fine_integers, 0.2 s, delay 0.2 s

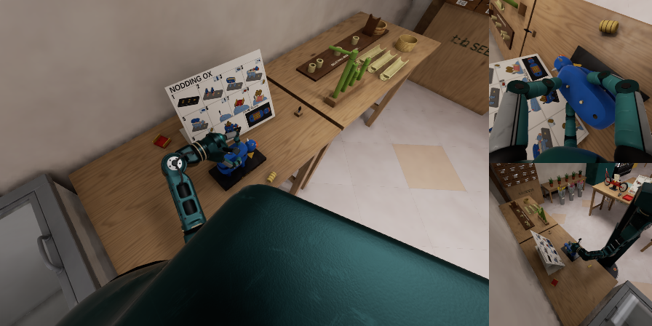R 288 -440 138, -26 -65 -71, 26 66 -70, 52, tips 0 -24 148, 34 19 152, -34 20 152. Base. Head -64 58. Camera 60 -62 747, 23 -47 -85, -90 -44 0
28762,-44017,13751,-5147,-27268,11188,5200,0,-2441,14826,3371,1946,15167,-3427,1979,15195,0,0,0,-11133,10132

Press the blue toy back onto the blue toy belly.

28732,-43970,13417,-5125,-27284,11076,3758,0,-2544,14826,1524,898,14567,-1527,879,14594,-13,1,3,-11130,10132
